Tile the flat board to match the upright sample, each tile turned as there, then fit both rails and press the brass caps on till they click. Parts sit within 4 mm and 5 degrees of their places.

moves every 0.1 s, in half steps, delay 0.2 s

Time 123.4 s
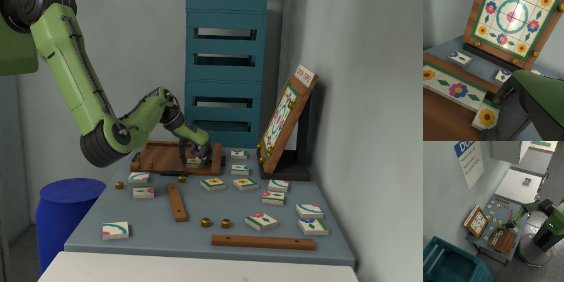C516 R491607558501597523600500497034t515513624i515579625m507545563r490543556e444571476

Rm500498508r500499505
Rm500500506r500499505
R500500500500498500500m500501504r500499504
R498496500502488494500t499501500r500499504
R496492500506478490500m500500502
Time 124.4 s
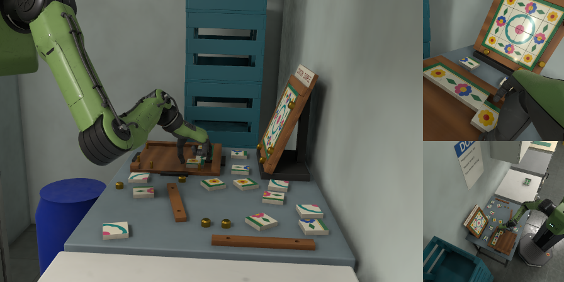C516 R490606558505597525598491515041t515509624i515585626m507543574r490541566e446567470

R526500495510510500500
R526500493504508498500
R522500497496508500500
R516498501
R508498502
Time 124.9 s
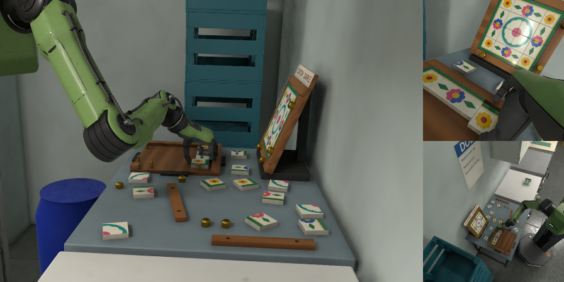C516 R496605557508596525599488513041t515508624i515585626m507543574r490541566e449565469

R504500498
R502498498500500500500
R494494498504500500500
R486490501508498500500t500501500
R484484501504498500500
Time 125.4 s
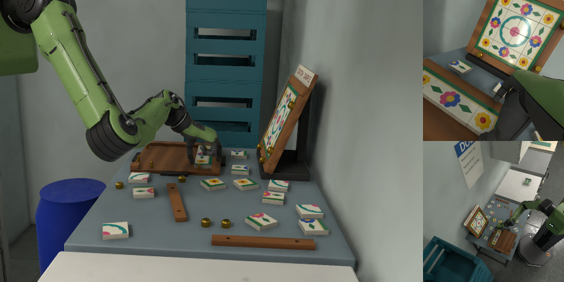C516 R498605557509597523599488510041t515508624i515585626m507543574r490541566e449566471

R490478500496502500500
R496478500496506500500
R502484500498506500500
R504492498
hold
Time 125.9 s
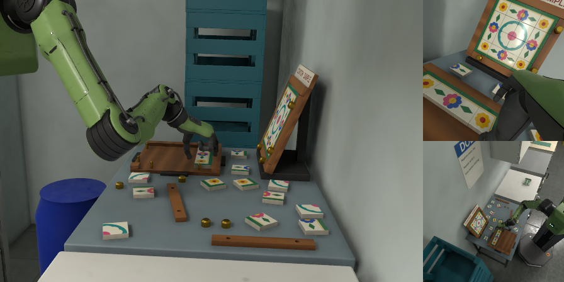C516 R495601557509597524599488509041t515508624i515585626m507543574r490541566e450565470

hold
hold
B500500499
B500500490
B500500473
B500500454
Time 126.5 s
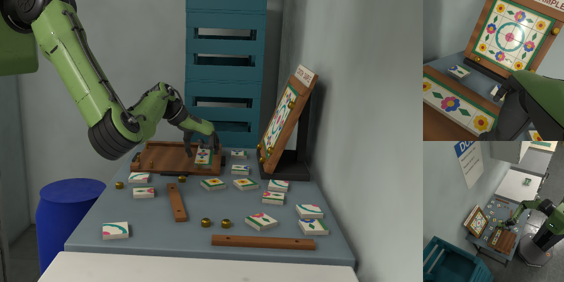C516 R496600557510597524599488508041t515508624i515585626m507543574r490541566e450564470

R500498496 B500500441
B500500435
R500500498 B500500437
B500500448
B500500464
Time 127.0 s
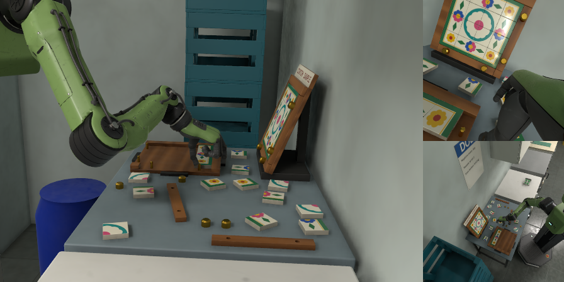C516 R501600535514597522599488492041t515508624i515585626m507543574r490541566e443564456

R501498502 B500500484
hold
R499498504
hold
hold
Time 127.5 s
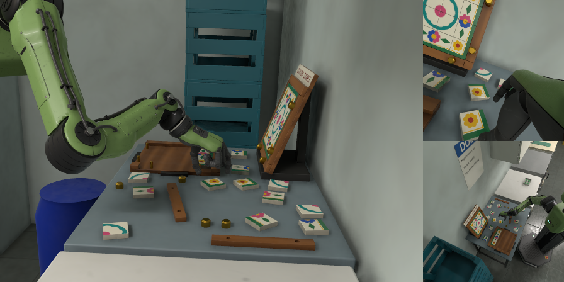C516 R503600519516597520597488481041t515508624i515585626m507543574r490541566e437564447

hold
R517500494499510503500
R534500489499522503500
R551498481499532504500
R559498475499536504500
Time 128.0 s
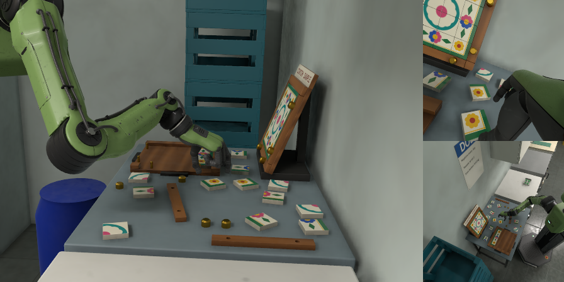C516 R504600519516597520597488479041t515508624i515585626m507543574r490541566e437565449

R562498470497538505500
R563498467497538505500
R564496463499540503500
R562496459499540503500
R563496454501540502500
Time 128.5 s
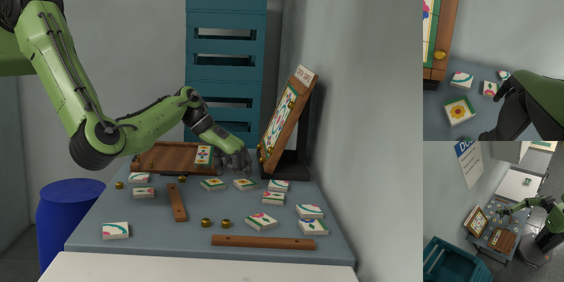C516 R518600513517598514587492451041t515508624i515585626m507543574r490541566e445566458

R564498450501540502500
R564498444500540500500
R563498440500538500500
R561498434500538500500
R559498430502540499500
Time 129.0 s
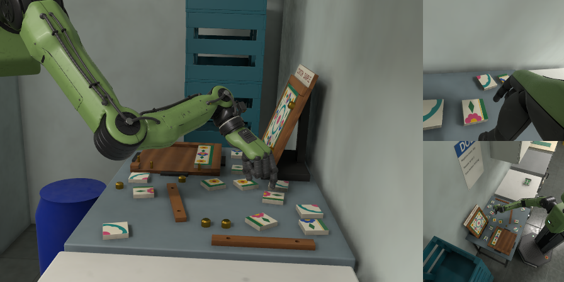C516 R535600501518598508564494423041t515508624i515585626m507543574r490541566e455562466

R558496425503540497500
R553498418503540495500
R547498411503538495500
R543498411503538495500
R534498416504534494500
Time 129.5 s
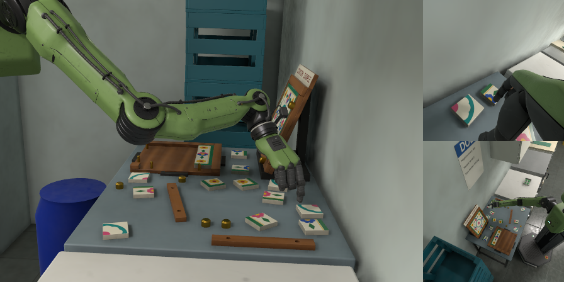C516 R550600483521598503534496406041t515508624i515585625m507543574r490541566e465555472

R525500427504528494500
R513500456503516497500
R503498482
hold
hold
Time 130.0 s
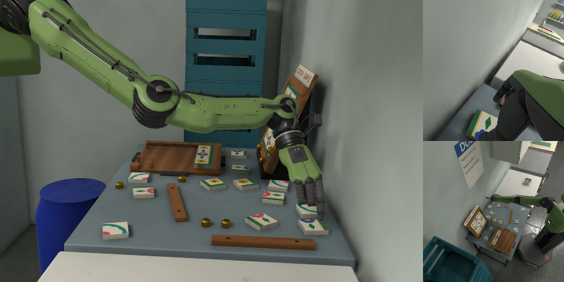C516 R559600464525597501508499400041t515508624i515585625m507543574r490541566e472547474

R500516506501498497500
R499534511504496494500
R499544511504496494500
R500540506505496496500
R501532502
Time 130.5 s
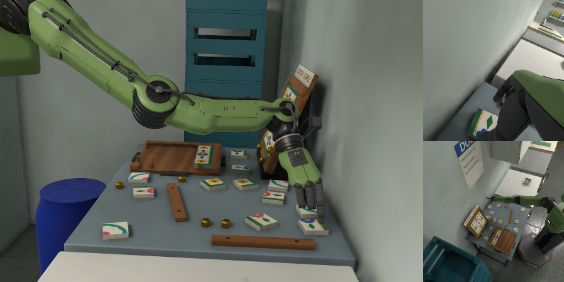C516 R559603465526596502509499400041t515508624i515585625m507543574r490541566e471548474

R500522500
R500510500
hold
R501500502500500500500
hold
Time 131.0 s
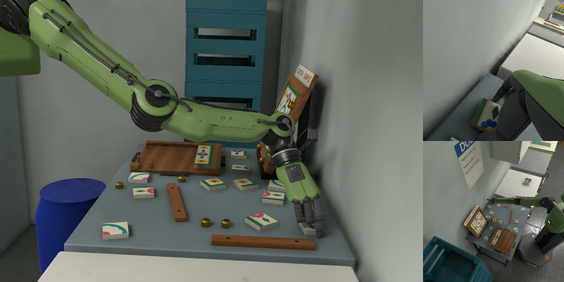C516 R559610465528596505511502401041t515508624i515585625m507543574r490541566e470550476

hold
Rt500504500i500496500
Rt500505500i500495500
hold
Rt500504500i500495500
Rt500503500i500495500
Rt500503500i500495500
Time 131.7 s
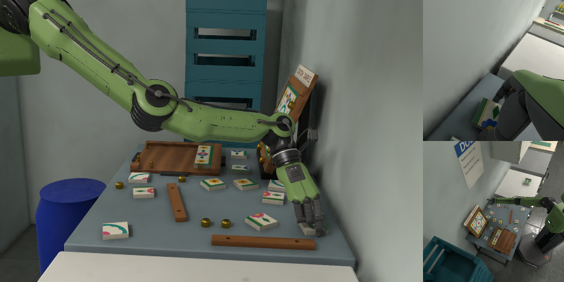C516 R559610466528596505511502401034t515513624i515581626m507543574r490541566e470550476

hold
Rt501511499i501489499m500500498r500500498
Rt501519497i502481496m500500497r500500497
Rt501522496i502479495m500500497
R500498500t501524496i502477495m500500497r500500497
R500494500m500500497r500500497
R501488502t502524495i503478495m500500497
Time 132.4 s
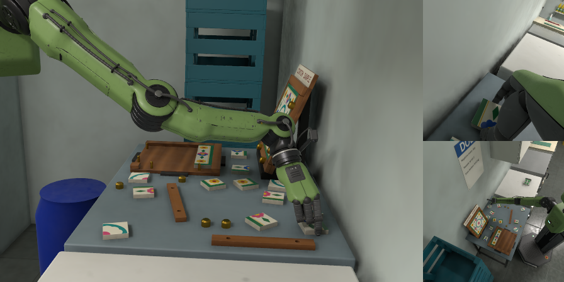C516 R559610466528596505511502401030t515515624i515576625m507543571r490541563e470550476

R501478502498500501500m500500497r500500497
R500470500496502501500
R500462500t502523495m500500497r500501497
R499460504496502501500
R492472521496496501500m500500497r500501498
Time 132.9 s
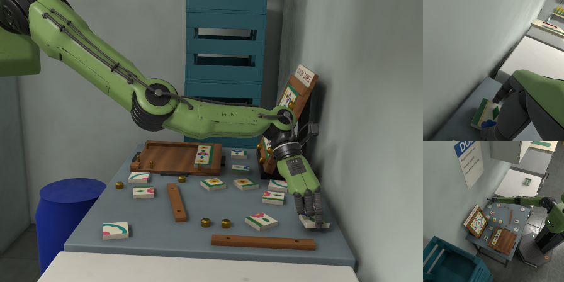C516 R559606466527596503510500400029t515516624i515577625m507543567r490541559e470549475

R482486542496490501500
R468496563496484501500
R457496575496478501500m500501499r500501499
R448496580498474501500
R441496578498472501500
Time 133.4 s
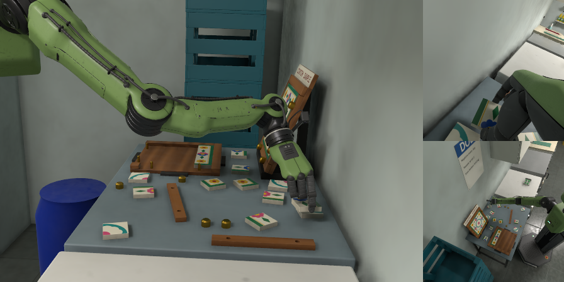C516 R554601475526596502518497402029t515516624i515577625m507543564r490542556e468551473

R434498576498470501500
R429498571501470502500
R423498567501468502500
R419500560500466500500
R418500552502464499500
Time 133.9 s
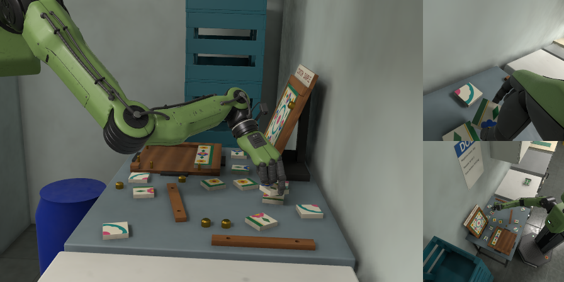C516 R538600494525597507542496409030t515516624i515577625m507544563r490543556e458560467

R416502546502464499500
R416502540502464499500
R418502533502466499500
R428502525502470499500
R441504519502474499500
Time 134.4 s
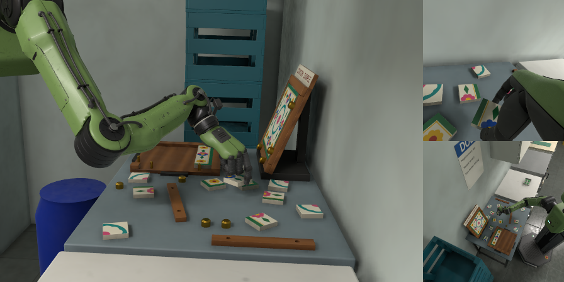C516 R517599505523596515567496426030t515516624i515577625m507544563r490543556e447564458

R464504512502484499500
hold
R497500503
hold
R499500503
